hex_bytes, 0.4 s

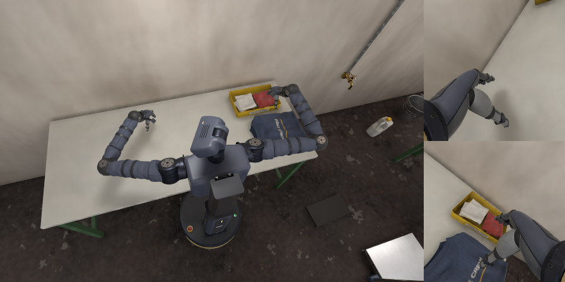R 442 1086 946, 0 100 0, -28 0 96, 96, tips 15 -12 123, 21 106 124, 4 106 125, -13 107 121, -27 101 104. L -351 1227 840, 0 100 0, -24 0 -97, 96, tips 15 12 123, 21 -101 126, 4 -106 126, -13 -107 122, -28 -105 102. Base. Camera 2170, 4 87 50, 100 -5 0

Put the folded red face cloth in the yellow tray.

done
